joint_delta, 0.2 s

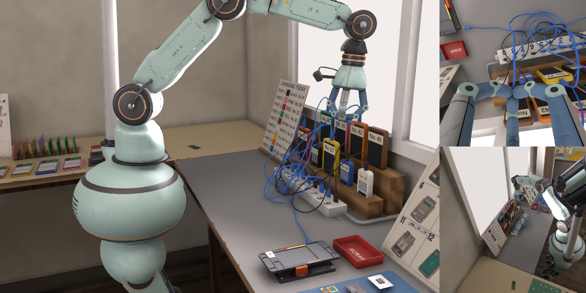R joints 29 36 69 -1 79 -73, 491 -285 254, -14 2 -99, 72 69 -8, 2, tips 0 -9 132, 6 5 132, -9 5 129. Torso joints 318. Base. Camera -208 -1157 515, 34 89 -29, 93 -37 -4

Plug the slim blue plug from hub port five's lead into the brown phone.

R486546419494541435498t500503498i496496496m499500501 B500500500
